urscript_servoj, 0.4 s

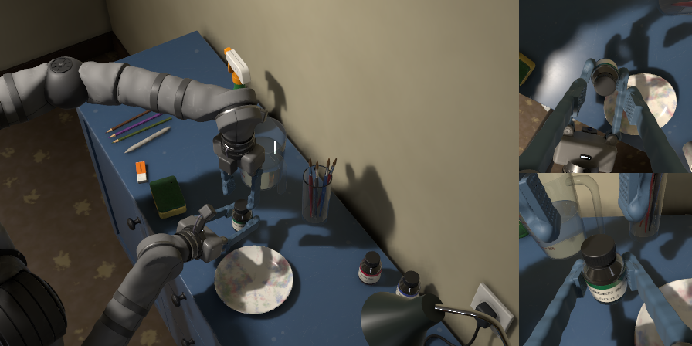R joints -8 -4 -11 122 150 56 -6, 564 -165 871, 93 0 -37, 0 -100 0, 40. L joints 89 -14 -91 50 -124 108 -144, 560 -165 956, 0 0 -100, 11 -99 0, 48. Camera -57 -838 2131, 45 45 -77, 69 -72 -2
servoj([-0.1343, -0.0704, -0.1836, 2.1333, 2.6238, 0.9720, -0.1057]) # right
rq_move(172) # right
servoj([1.5597, -0.2498, -1.5895, 0.8686, -2.1696, 1.8857, -2.5149]) # left
rq_move(156) # left

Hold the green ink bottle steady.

servoj([-0.1340, -0.0711, -0.1834, 2.1337, 2.6226, 0.9726, -0.1058]) # right
rq_move(192) # right
servoj([1.5113, -0.2459, -1.6056, 0.8764, -2.1807, 1.8394, -2.4867]) # left
